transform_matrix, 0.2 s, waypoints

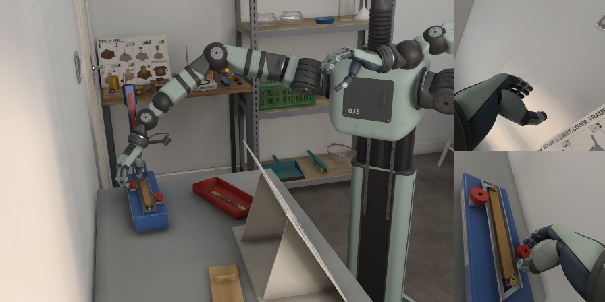R 511 -602 82, 0 0 -100, 99 -12 0, 32, tips 12 17 104, 20 61 105, 5 61 105, -8 34 55. L 434 2 452, 59 -50 -64, -49 41 -77, 49, tips 12 -8 104, 17 -70 105, 4 -70 105, -11 -71 102. Base. Camera 1567 433 755, -78 -50 -37, -53 85 -4
right matrix: 0.124 0.992 -0.004 0.511 0.992 -0.124 -0.001 -0.602 -0.001 -0.004 -1.000 0.082; gripper: 0.032; thumb: 0.012 0.017 0.104; index: 0.020 0.061 0.105; middle: 0.005 0.061 0.105; ring: -0.008 0.034 0.055
left matrix: -0.640 -0.493 0.589 0.434 -0.768 0.406 -0.495 0.002 0.005 -0.770 -0.638 0.452; gripper: 0.049; thumb: 0.012 -0.008 0.104; index: 0.017 -0.070 0.105; middle: 0.004 -0.070 0.105; ring: -0.011 -0.071 0.102
base: 0.000 0.000 0.000

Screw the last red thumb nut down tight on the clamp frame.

right matrix: 0.111 0.994 -0.004 0.511 0.994 -0.111 0.002 -0.601 0.001 -0.004 -1.000 0.082; middle: 0.005 0.062 0.105
left matrix: -0.640 -0.491 0.591 0.434 -0.768 0.406 -0.495 0.002 0.003 -0.771 -0.637 0.452; thumb: 0.013 -0.008 0.104
